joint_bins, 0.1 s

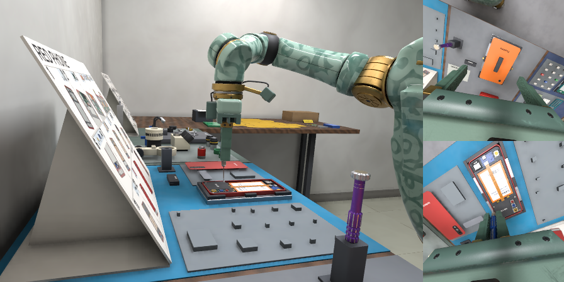R joints 142 57 -125 112 -104 94 -139, 517 -301 79, -1 0 -100, 37 93 0, 13. L joints 138 44 -95 97 159 -128 101, 535 224 234, 0 0 -100, 0 100 0, 110. Torso joints 142. Base. Camera 807 268 221, -40 -90 -18, -91 40 5

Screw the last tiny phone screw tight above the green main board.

128 128 128 128 128 128 128 0 128 128 128 128 128 128 128 255 128 128 128 128
